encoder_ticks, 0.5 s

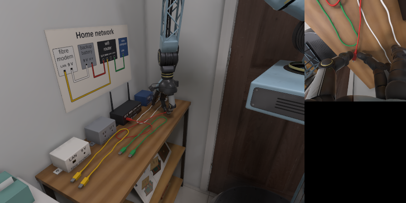R joints -28 47 -22 122 52 21 -17, 579 84 43, -1 1 -100, 93 -35 -2, 7, tips 0 -17 175, 30 105 171, 0 14 178, -30 105 171. Torso joints 552. Camera 54 731 483, 63 -65 -43, -72 -69 -2
1733,2584,1797,3438,2641,2291,1852,7,0,-17,175,30,105,171,0,14,178,-30,105,171,552

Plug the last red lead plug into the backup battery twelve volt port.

1718,2569,1778,3443,2623,2308,1869,0,0,-10,173,30,97,176,0,4,174,-30,95,176,552
